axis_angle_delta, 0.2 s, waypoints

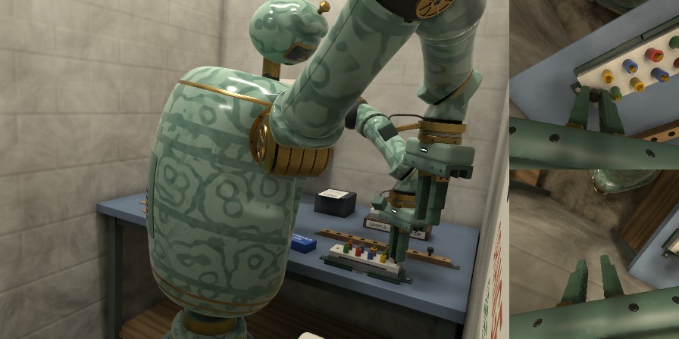R 313 -288 1030, -1 0 -100, -1 100 0, 19. L 426 -45 859, 1 0 -100, -13 99 0, 15. Base. Camera -96 -852 1203, 20 96 -18, 98 -19 7

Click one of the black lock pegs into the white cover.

right position: 0.0 0.0 0.0
left position: 0.0 0.0 -1.0; rotation: -0.08 -0.46 -0.88 0.2; gripper: 0.0
base: 0.0 0.0 0.0
